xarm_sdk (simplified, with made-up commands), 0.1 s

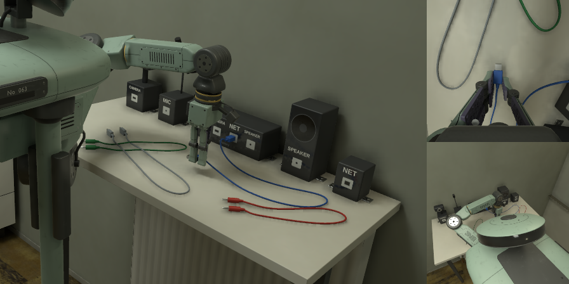R 541 -195 47, 2 3 -100, 100 5 2, 16. Base. Camera -524 -810 592, 81 44 -38, 52 -85 11
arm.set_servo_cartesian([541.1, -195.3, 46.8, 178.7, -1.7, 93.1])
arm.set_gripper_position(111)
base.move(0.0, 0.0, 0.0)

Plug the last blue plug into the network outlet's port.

arm.set_servo_cartesian([544.7, -225.8, 76.8, 171.7, 3.5, 85.4])
arm.set_gripper_position(59)
base.move(-0.1, 0.0, 0.0)
